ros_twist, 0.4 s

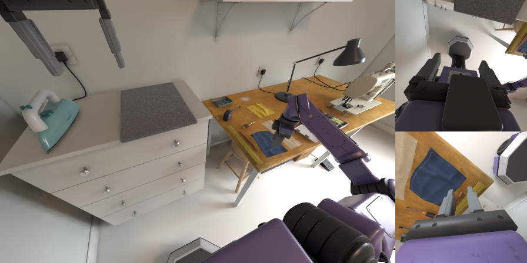R 375 -548 109, 0 0 -100, -71 71 0, 30. L 448 52 515, 0 0 -100, 0 -100 0, 94. Camera 126 -32 596, 66 -28 -70, -38 -92 0

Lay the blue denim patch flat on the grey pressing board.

right_twist: {linear: {x: 0.003, y: -0.006, z: -0.097}, angular: {x: 0.00, y: 0.00, z: 0.00}}
right_gripper: {position: 0.030}
left_twist: {linear: {x: 0.000, y: 0.000, z: 0.000}, angular: {x: 0.00, y: 0.00, z: 0.00}}
left_gripper: {position: 0.094}
